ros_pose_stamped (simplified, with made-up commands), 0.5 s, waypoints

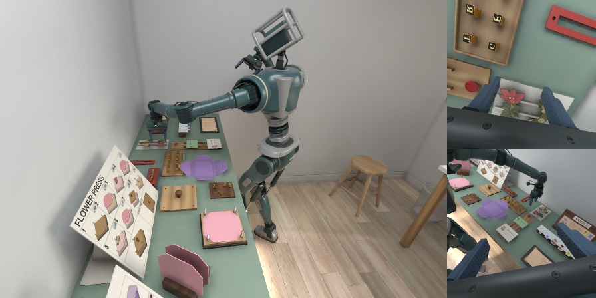R 339 -142 431, 11 87 -47, 92 9 39, 110. L 518 432 83, -1 1 -100, 64 77 0, 67. Base. Camera -527 1154 754, 53 -68 -51, -77 -63 5
right_pose: {position: {x: 0.3387, y: -0.1420, z: 0.4312}, orientation: {x: -0.500, y: -0.697, z: -0.452, w: 0.245}}
right_gripper: {position: 0.1100}
left_pose: {position: {x: 0.5184, y: 0.4323, z: 0.0828}, orientation: {x: -0.340, y: -0.940, z: -0.002, w: 0.006}}
left_gripper: {position: 0.0675}
base: {forward: 0.0000, left: 0.0000, turn_left: 0.000}

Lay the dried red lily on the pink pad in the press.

right_pose: {position: {x: 0.3374, y: -0.1409, z: 0.4318}, orientation: {x: -0.499, y: -0.698, z: -0.452, w: 0.244}}
left_pose: {position: {x: 0.5176, y: 0.4330, z: 0.0831}, orientation: {x: -0.340, y: -0.940, z: -0.002, w: 0.004}}
base: {forward: 0.0437, left: -0.0285, turn_left: -0.067}
